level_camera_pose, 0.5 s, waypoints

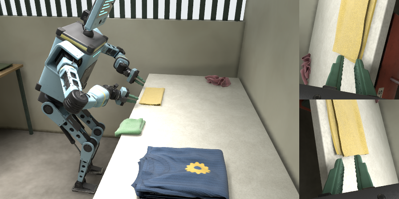R -89 697 1532, 84 41 36, 46 -89 -5, 20. L -48 697 1844, 80 44 -40, -45 89 6, 20. Base. Camera 1540, 0 41 91, 100 0 0
R478674633584541536546411495020 L488674711580544460455589506020 B500500500

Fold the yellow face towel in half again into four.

R478671631582541540547412494020 L489671710580544460455589506060
